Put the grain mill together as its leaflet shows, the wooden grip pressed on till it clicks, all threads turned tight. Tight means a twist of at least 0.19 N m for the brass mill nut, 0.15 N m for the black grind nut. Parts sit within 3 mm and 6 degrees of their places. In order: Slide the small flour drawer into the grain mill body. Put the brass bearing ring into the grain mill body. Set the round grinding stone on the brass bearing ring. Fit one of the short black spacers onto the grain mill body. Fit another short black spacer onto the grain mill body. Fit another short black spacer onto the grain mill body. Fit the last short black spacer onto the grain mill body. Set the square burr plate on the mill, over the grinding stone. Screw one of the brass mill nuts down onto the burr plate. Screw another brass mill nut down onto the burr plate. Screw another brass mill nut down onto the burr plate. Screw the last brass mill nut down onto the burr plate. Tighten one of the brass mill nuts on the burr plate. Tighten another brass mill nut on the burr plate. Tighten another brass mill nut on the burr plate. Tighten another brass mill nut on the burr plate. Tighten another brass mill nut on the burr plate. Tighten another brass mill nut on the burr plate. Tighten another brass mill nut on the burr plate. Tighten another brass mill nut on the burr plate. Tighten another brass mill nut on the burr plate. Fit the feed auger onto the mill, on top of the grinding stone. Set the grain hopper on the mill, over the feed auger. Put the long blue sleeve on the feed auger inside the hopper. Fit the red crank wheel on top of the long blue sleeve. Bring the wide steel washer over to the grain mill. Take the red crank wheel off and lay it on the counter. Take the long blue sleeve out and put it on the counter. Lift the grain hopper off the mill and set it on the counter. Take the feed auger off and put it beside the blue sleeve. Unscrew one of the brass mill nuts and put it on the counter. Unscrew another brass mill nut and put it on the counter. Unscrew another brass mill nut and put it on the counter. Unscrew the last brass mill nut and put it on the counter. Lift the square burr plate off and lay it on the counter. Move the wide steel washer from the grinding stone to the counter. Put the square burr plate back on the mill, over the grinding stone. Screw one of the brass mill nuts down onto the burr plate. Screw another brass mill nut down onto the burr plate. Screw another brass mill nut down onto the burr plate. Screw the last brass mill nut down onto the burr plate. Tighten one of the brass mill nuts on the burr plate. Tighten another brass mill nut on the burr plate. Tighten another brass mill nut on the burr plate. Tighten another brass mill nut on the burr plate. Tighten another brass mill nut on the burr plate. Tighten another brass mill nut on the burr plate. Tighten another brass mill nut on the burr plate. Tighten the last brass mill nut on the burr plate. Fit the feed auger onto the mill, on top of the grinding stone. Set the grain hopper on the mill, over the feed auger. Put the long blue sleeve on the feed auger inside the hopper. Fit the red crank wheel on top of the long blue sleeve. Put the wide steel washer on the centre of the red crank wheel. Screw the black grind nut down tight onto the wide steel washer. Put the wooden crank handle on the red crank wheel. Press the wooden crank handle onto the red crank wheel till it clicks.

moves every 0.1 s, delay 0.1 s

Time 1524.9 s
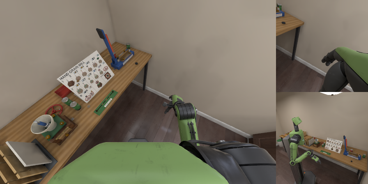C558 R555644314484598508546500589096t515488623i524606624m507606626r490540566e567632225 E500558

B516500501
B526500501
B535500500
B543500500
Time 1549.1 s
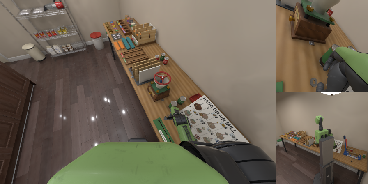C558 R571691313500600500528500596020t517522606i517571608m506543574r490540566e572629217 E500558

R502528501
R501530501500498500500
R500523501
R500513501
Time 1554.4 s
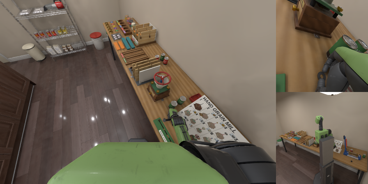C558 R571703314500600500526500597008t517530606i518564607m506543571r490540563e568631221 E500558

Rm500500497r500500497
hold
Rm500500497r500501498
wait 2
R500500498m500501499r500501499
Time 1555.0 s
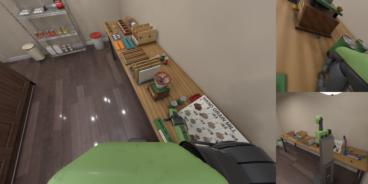C558 R572703314500600500526500597008t517531606i518564607m506543565r490541559e568631221 E500558

R500498498
R500495499
R500492500t500504499i500496499r500501499
R500490500
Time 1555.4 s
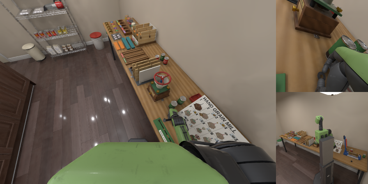C558 R572702313500600500526500597008t518530606i518563607m506544565r490542558e569631220 E500558

R500488501500501500500
R500487501
R500488501
R500493500
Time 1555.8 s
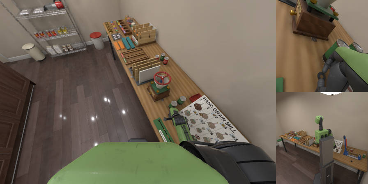C558 R572697314500600500527500596008t517530607i518563608m506544565r490543557e570630219 E500558

hold
hold
hold
R500483500500502500500
R500464500500503500500
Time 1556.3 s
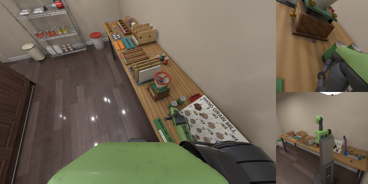C558 R572696314500600500527500596008t517530607i518563608m506544565r490543557e571630218 E500558

R500451500500504500500
R500448500499506500500
R500446501499508500500
R499445501500508500500
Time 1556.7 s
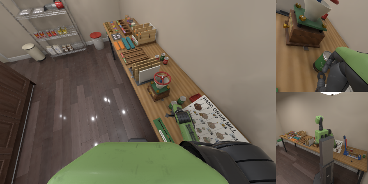C558 R572675314500600499535500594008t517530607i518563608m506544565r490543557e578627218 E500558

R499445501500509500500
R500446503499510500500
R500453514499509500500
R500462528499506500500
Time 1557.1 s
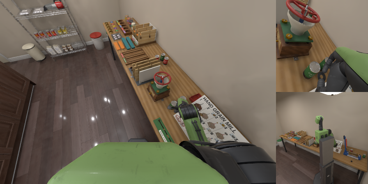C558 R572652315500600500547500588008t517530607i518563608m506544565r490543557e581628228 E500558

R498478542499500500500
R495491551499495500500
R493496554500493500500
R490494554500492500500
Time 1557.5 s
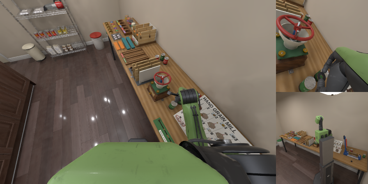C558 R571644329500600498547501588008t517530607i518563608m506544565r490543557e575630245 E500558

R487491552500491501500
R484487551501490500500
R481484549501489500500
R479482547501489500500
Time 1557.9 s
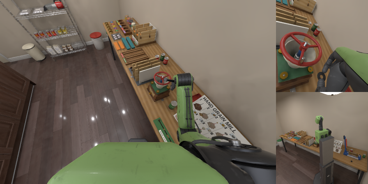C558 R565640352499600498535502593008t517530607i518563608m506544565r490543557e565628267 E500558

R477480544501489500500
R478481539502489500500
R483494527502491500500
R489507515501495500500
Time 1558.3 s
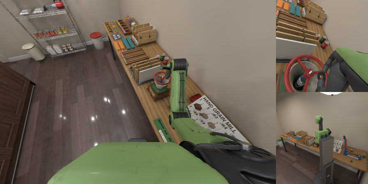C558 R556632370500600499520501598008t517530607i518563608m506544565r490543557e556621284 E500558

R496509506500498500500
R499503502
R500500500501500500500
hold
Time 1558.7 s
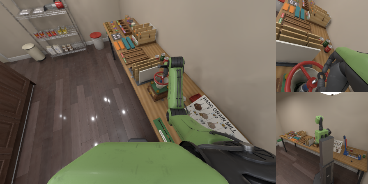C558 R553634375500600499515501599008t517530607i518563608m506544565r490543557e554620286 E500558

hold
R499503500
R499506500
R500508500
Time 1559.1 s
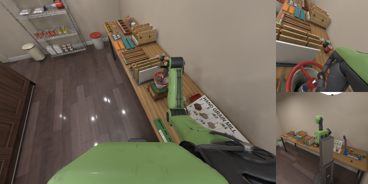C558 R553635375500600500515500599008t517530607i518563608m506544565r490543557e554620286 E500558

R500509500
R500509500
R499508499500499500500
R500506499
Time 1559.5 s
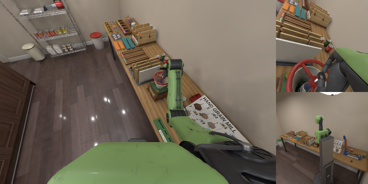C558 R553638375500600500515500599008t517530607i518563608m506544565r490543557e553621284 E500558

R500504500
R500502501500500500500
hold
R500500500
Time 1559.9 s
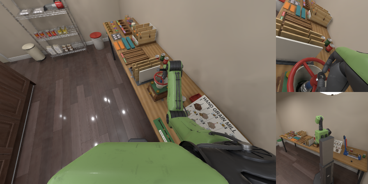C558 R553640375500600500514500599008t517530607i518563608m506544565r490543557e553622284 E500558

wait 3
Rt499504498i501495498
hold
R500501500i501496498
Rt500503499i501497499m500500501r500499501
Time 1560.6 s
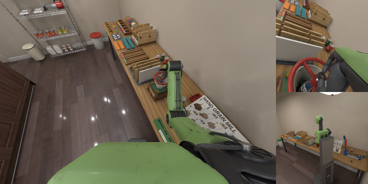C558 R553640375500600500514500599008t517530607i518563608m506544565r490543557e553622284 E500558

Rm500500502r500499502
Rr500499503
Rm500500502
hold
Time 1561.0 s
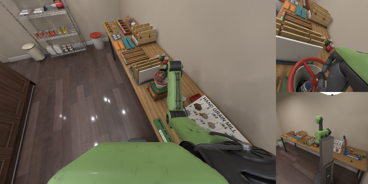C558 R553641375500600500514500599008t517530607i518563608m506544566r490542559e553622284 E500558

R500499500
hold
R501499500
R501500500500501500500
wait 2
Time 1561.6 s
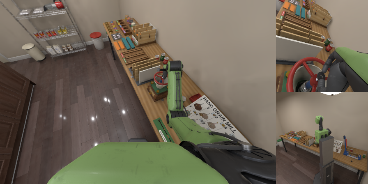C558 R554640375500600500515500599008t517530607i518563608m506544568r490542560e554622284 E500558

hold
R500500501
hold
hold
R500501500t501503498i500497498
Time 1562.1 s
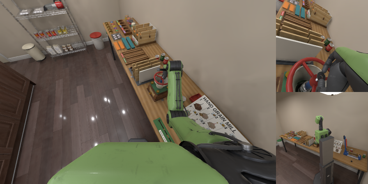C558 R554641375500600500515500599008t517530607i518563608m506544568r490542560e554622284 E500558

Rr500500499
Rm500500499
R500501500
hold
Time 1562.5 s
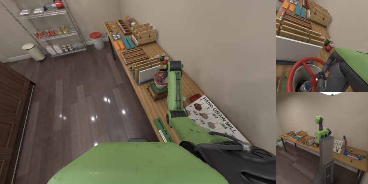C558 R554641375500600500515500599008t517530607i518563608m506544567r490542559e554622284 E500558

R500501500
R499501500
hold
hold
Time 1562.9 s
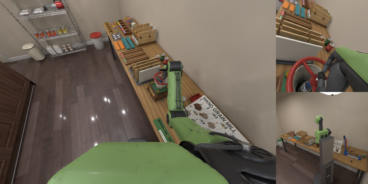C558 R554641375500600500515500599008t517530607i518563608m506544567r490542559e554622284 E500558

R500500500
hold
hold
R500501500
R500502499
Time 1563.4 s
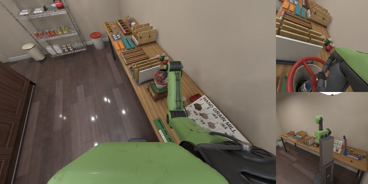C558 R554641375500600500515500599008t517530607i518563608m506544567r490542559e554622284 E500558

R500502499
R500502500
R500503500
R499504500
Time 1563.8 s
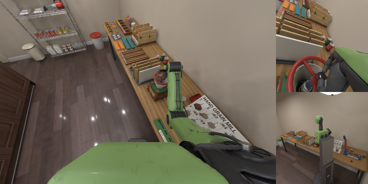C558 R554642375500600500515500599008t517530607i518563608m506544567r490542559e554622283 E500558

R499504500
R500503500
R500503500
hold
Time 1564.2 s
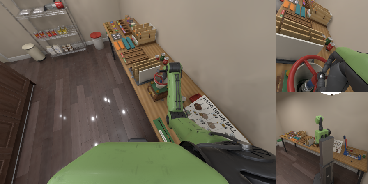C558 R554644375500600500515500599008t517530607i518563608m506544567r490542559e554622283 E500558

hold
hold
Rt500501499i500498499
Rt501500500i500499500
R500501500t500498500i500502500
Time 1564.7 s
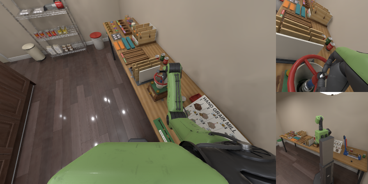C558 R554644375500600500515500599008t518530607i518563608m506544567r490542559e554622283 E500558

Rt500497501i500503500
Rt499495500i499505500m500500501r500500501
Rt499494500i499506500m500500504r500499504
Rm500500505r500499505
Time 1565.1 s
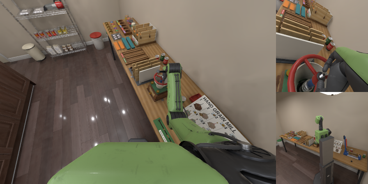C558 R554645375500600500515500599014t517526607i517567608m506544567r490541560e554622282 E500558

Rt500498500m500500505r500499505
Rm500500504
hold
R499499500r500500501
